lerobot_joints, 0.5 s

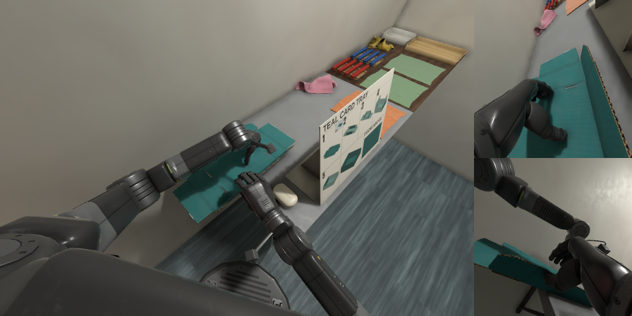R joints -1 19 -47 111 -26 -8 37, 356 80 867, 56 56 -62, 43 44 79, 30, tips 15 25 124, 21 70 125, 4 70 125, -12 71 122, -28 72 109. L joints 41 20 -51 88 20 -68 38, 542 78 816, 1 -1 -100, -98 19 -1, 84, tips 14 3 124, 21 -96 125, 4 -97 125, -12 -97 122, -28 -95 107. Torso joints 329. Base. Head 14 52. Camera 70 18 1412, 58 15 -80, 24 -97 0
{"right_j1.pos": -0.8, "right_j2.pos": 19.1, "right_j3.pos": -47.4, "right_j4.pos": 111.3, "right_j5.pos": -25.9, "right_j6.pos": -8.5, "right_j7.pos": 37.1, "right_grip.pos": 31, "right_thumb_x.pos": 15.0, "right_thumb_y.pos": 24.9, "right_thumb_z.pos": 124.0, "right_index_x.pos": 20.8, "right_index_y.pos": 69.5, "right_index_z.pos": 125.4, "right_middle_x.pos": 4.0, "right_middle_y.pos": 69.7, "right_middle_z.pos": 125.0, "right_ring_x.pos": -12.3, "right_ring_y.pos": 70.8, "right_ring_z.pos": 121.6, "right_little_x.pos": -27.8, "right_little_y.pos": 72.3, "right_little_z.pos": 109.0, "left_j1.pos": 40.6, "left_j2.pos": 20.5, "left_j3.pos": -51.3, "left_j4.pos": 87.7, "left_j5.pos": 19.9, "left_j6.pos": -68.5, "left_j7.pos": 38.4, "left_grip.pos": 88, "left_thumb_x.pos": 14.0, "left_thumb_y.pos": 2.8, "left_thumb_z.pos": 124.1, "left_index_x.pos": 20.6, "left_index_y.pos": -95.7, "left_index_z.pos": 125.5, "left_middle_x.pos": 4.1, "left_middle_y.pos": -97.0, "left_middle_z.pos": 124.9, "left_ring_x.pos": -12.3, "left_ring_y.pos": -96.9, "left_ring_z.pos": 121.5, "left_little_x.pos": -27.5, "left_little_y.pos": -95.5, "left_little_z.pos": 106.8, "t1.pos": 328.6, "forward.pos": 0.0, "left.pos": 0.0, "turn_left.pos": 0.0, "pan.pos": 14.1, "tilt.pos": 52.1}

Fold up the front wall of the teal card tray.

{"right_j1.pos": 2.9, "right_j2.pos": 16.7, "right_j3.pos": -49.5, "right_j4.pos": 110.0, "right_j5.pos": -25.0, "right_j6.pos": -11.5, "right_j7.pos": 36.8, "right_grip.pos": 15, "right_thumb_x.pos": 15.0, "right_thumb_y.pos": 33.0, "right_thumb_z.pos": 122.0, "right_index_x.pos": 20.8, "right_index_y.pos": 69.7, "right_index_z.pos": 125.4, "right_middle_x.pos": 4.1, "right_middle_y.pos": 70.3, "right_middle_z.pos": 124.8, "right_ring_x.pos": -12.3, "right_ring_y.pos": 70.8, "right_ring_z.pos": 121.6, "right_little_x.pos": -27.7, "right_little_y.pos": 72.2, "right_little_z.pos": 109.0, "left_j1.pos": 39.8, "left_j2.pos": 20.4, "left_j3.pos": -51.5, "left_j4.pos": 87.4, "left_j5.pos": 18.8, "left_j6.pos": -67.4, "left_j7.pos": 39.1, "left_grip.pos": 70, "left_thumb_x.pos": 21.1, "left_thumb_y.pos": -4.6, "left_thumb_z.pos": 126.1, "left_index_x.pos": 20.5, "left_index_y.pos": -95.6, "left_index_z.pos": 125.5, "left_middle_x.pos": 3.5, "left_middle_y.pos": -95.5, "left_middle_z.pos": 125.5, "left_ring_x.pos": -12.4, "left_ring_y.pos": -97.1, "left_ring_z.pos": 121.5, "left_little_x.pos": -27.8, "left_little_y.pos": -96.5, "left_little_z.pos": 105.9, "t1.pos": 328.4, "forward.pos": 0.0, "left.pos": 0.0, "turn_left.pos": 0.0, "pan.pos": 14.1, "tilt.pos": 52.1}
